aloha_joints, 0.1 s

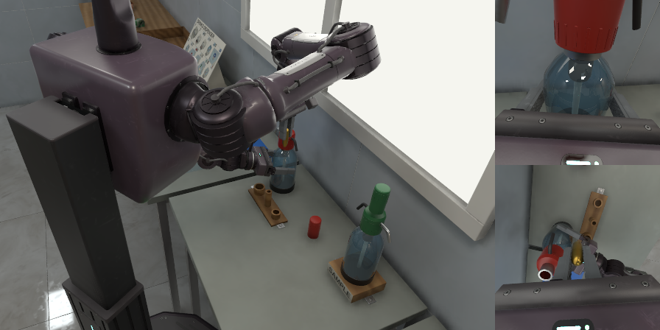R joints 109 26 -117 93 -70 16 77, 514 -126 272, 0 0 -100, -98 21 1, 16. L joints 48 13 -109 59 35 -5 -111, 593 -101 104, 71 -67 -21, -68 -73 0, 87. Torso joints 862. Base. Camera -394 -595 927, 66 44 -61, 57 -82 2
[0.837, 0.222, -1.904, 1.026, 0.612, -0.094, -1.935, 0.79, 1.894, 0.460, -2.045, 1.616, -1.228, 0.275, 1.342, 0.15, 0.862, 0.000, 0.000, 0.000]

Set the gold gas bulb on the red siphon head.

[0.841, 0.226, -1.904, 1.036, 0.611, -0.098, -1.938, 0.65, 1.956, 0.371, -2.055, 1.481, -1.260, 0.384, 1.144, 0.07, 0.861, 0.000, 0.000, 0.000]
